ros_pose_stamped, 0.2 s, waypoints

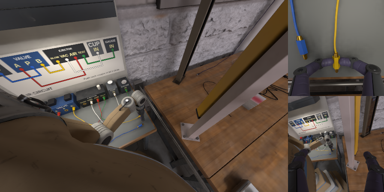R 241 -256 544, 45 78 -44, 76 -59 -27, 126, tips 0 -74 146, 0 74 147. L 370 213 4, 0 0 -100, 58 81 0, 9, tips 0 14 130, 0 -12 130. Base. Head 27 51. Camera 81 32 671, 56 29 -78, 45 -89 0
right_pose: {position: {x: 0.2412, y: -0.2559, z: 0.5437}, orientation: {x: -0.790, y: -0.307, z: -0.416, w: 0.330}}
right_gripper: {position: 0.1261}
right_thumb: {thumb_x: 0.0000, thumb_y: -0.0744, thumb_z: 0.1461}
right_index: {index_x: 0.0000, index_y: 0.0737, index_z: 0.1467}
left_pose: {position: {x: 0.3696, y: 0.2134, z: 0.0037}, orientation: {x: 0.306, y: 0.952, z: 0.001, w: 0.001}}
left_gripper: {position: 0.0093}
left_thumb: {thumb_x: 0.0000, thumb_y: 0.0136, thumb_z: 0.1296}
left_index: {index_x: 0.0000, index_y: -0.0123, index_z: 0.1301}
base: {forward: 0.0000, left: 0.0000, turn_left: 0.000}
head: {pan: 0.472, tilt: 0.888}

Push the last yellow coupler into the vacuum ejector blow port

right_pose: {position: {x: 0.2415, y: -0.2558, z: 0.5437}, orientation: {x: -0.790, y: -0.307, z: -0.416, w: 0.330}}
right_index: {index_x: 0.0000, index_y: 0.0736, index_z: 0.1467}
left_pose: {position: {x: 0.3689, y: 0.2183, z: 0.0165}, orientation: {x: 0.302, y: 0.953, z: 0.002, w: 0.006}}
left_gripper: {position: 0.0000}
left_thumb: {thumb_x: 0.0000, thumb_y: 0.0103, thumb_z: 0.1284}
left_index: {index_x: 0.0000, index_y: -0.0073, index_z: 0.1281}
base: {forward: 0.0001, left: 0.0002, turn_left: 0.000}
